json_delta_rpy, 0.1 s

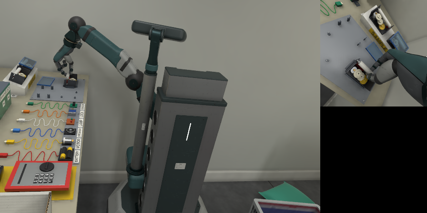R 233 519 838, 14 -33 -93, -2 94 -34, 2, tips 16 35 124, 17 58 125, 6 45 63. Base. Camera -1038 365 1290, 88 -23 -41, -18 -97 16

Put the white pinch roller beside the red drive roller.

{"arm": {"position": {"x": 0.2, "y": 0.2, "z": -5.0}, "grip": 0.00}}
